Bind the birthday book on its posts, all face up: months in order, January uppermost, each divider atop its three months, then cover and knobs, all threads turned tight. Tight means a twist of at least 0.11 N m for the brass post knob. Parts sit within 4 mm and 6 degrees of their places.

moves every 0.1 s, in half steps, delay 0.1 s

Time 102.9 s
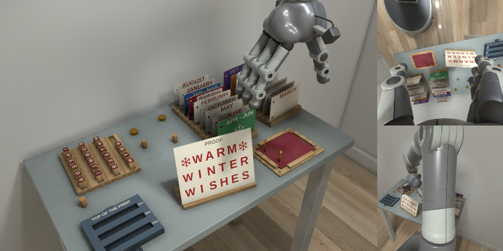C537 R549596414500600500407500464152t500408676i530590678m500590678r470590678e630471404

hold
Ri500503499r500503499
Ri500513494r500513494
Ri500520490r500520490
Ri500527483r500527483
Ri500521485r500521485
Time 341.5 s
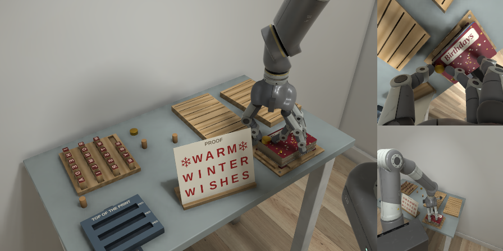C537 R551656446500600500597500475026t500474675i530594676m500523677r470596676e565514381

hold
R500500500500472500500i500510495m500502500r500510495
R500500500500432500500t500499500i500516491r500517491
R502500499500410500500i500521488r500519489
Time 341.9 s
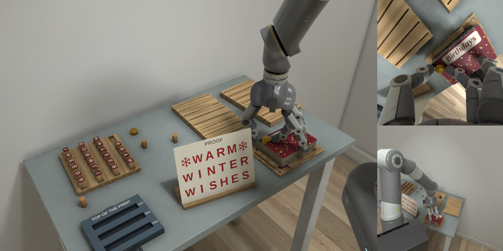C537 R551656446500600500599500489027t500474675i530599674m500524677r470601674e565514382

R500498500500404500500i500515490m500501501r500515490
R499498502500406500500i500511492r500509493
R499500502500408500500i500510492m500499500r500509492
R500500500500434500500t500509501m500490500
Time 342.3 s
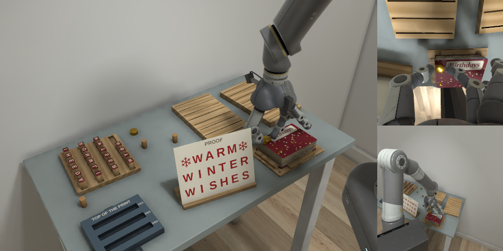C537 R551656447500600500582500558029t500473675i530619661m500525678r470618663e570512384

R501500498500470500500t500511501m500488500
R499500498t500508500m500497500
R500500500500502500500t500503497i500498502m500494496r500503497
R502502501500528500500t500508495i500494505m500483492r500499501
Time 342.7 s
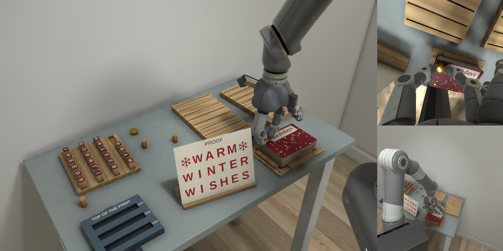C537 R551656446500600500567500575020t500477677i530624657m500521679r470621661e572512385

R502502501500560500500t500513493i500493506m500475488r500495504
R500500500500576500500t500514494i500492506m500478490r500493505
R499500498500582500500t500516494i500492506m500477491r500492506
R500500500501584502500i500492506m500478491r500492505
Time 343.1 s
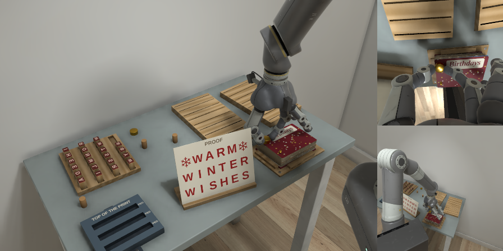C537 R551656446500600500592500538018t500477675i530616664m500518677r470614666e570512384

R500500500500582500500i500492505r500492505e487504491
R500500500500570500500i500492505r500493504
R501500504500552500500i500492505r500493504
R502500506500530500500i500492505r500493504
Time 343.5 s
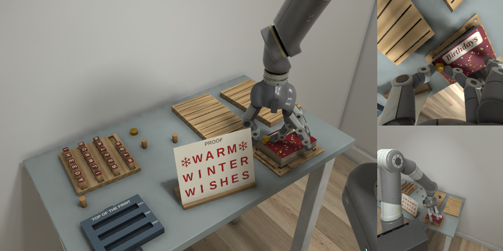C537 R551656445500600500599500483018t500477675i530606670m500518677r470605671e567513382

Ri500492504r500494503
hold
Ri500495502r500497501
Ri500496502r500497501
hold
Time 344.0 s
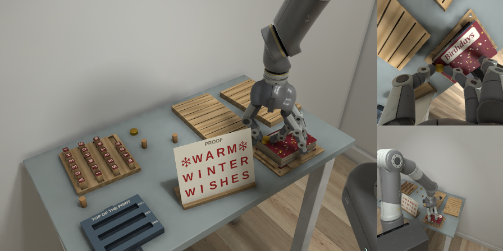C537 R551656446499600500597500474018t500477675i530596676m500518677r470597675e566513381

hold
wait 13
R501502502500514500500
R501502502500528500500
R501500502500532500500
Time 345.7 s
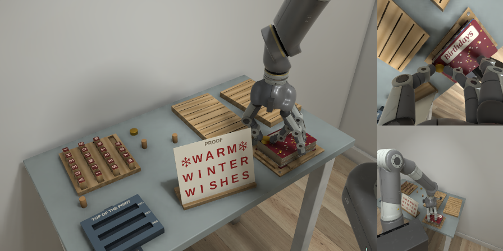C537 R551656446499600500594501467018t500477675i530594677m500518677r470596676e565514381

R501502502499530498500
R502502501501518498500
R502502501502506499500
hold
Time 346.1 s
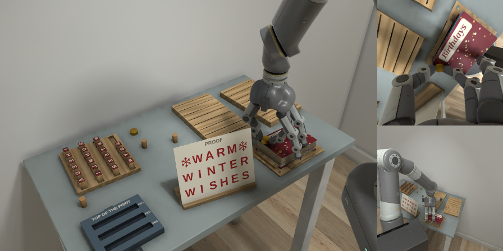C537 R551656446500600500588500452018t500477675i530594677m500518677r470596676e563514380

hold
R503500503t500508497m500489496
Rt500499500m500499500
Rt500498500m500501500
Rt500498500m500502500
